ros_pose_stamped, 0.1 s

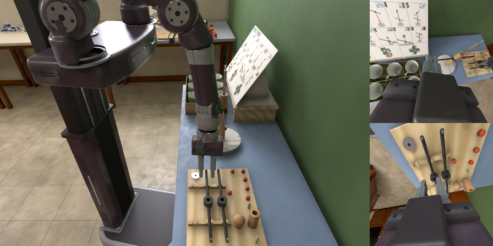R 378 -178 108, 3 -27 -96, 99 12 0, 26. L 311 285 369, 77 -9 -63, -11 -99 0, 4. Base. Camera 446 -699 686, -20 79 -58, 97 22 -4
right_pose: {position: {x: 0.3775, y: -0.1775, z: 0.1084}, orientation: {x: 0.655, y: 0.742, z: -0.092, w: 0.105}}
right_gripper: {position: 0.0257}
left_pose: {position: {x: 0.3111, y: 0.2853, z: 0.3691}, orientation: {x: 0.902, y: -0.048, z: 0.428, w: 0.025}}
left_gripper: {position: 0.0041}
base: {forward: 0.0000, left: 0.0000, turn_left: 0.000}

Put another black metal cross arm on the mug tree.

right_pose: {position: {x: 0.3814, y: -0.1948, z: 0.0835}, orientation: {x: 0.625, y: 0.759, z: -0.114, w: 0.140}}
left_pose: {position: {x: 0.3113, y: 0.2855, z: 0.3688}, orientation: {x: 0.902, y: -0.048, z: 0.429, w: 0.026}}
left_gripper: {position: 0.0070}
base: {forward: 0.0001, left: 0.0000, turn_left: 0.000}
